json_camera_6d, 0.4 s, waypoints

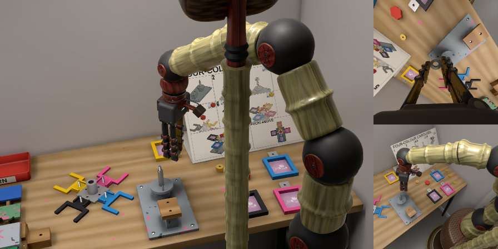R -34 70 1564, -1 80 60, -50 52 -69, 32. Camera 1059, -5 -84 -54
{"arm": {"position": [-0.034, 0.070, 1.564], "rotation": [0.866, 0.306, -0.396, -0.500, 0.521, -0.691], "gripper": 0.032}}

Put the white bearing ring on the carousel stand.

{"arm": {"position": [-0.070, 0.081, 1.542], "rotation": [0.727, 0.357, -0.587, -0.685, 0.425, -0.591], "gripper": 0.027}}
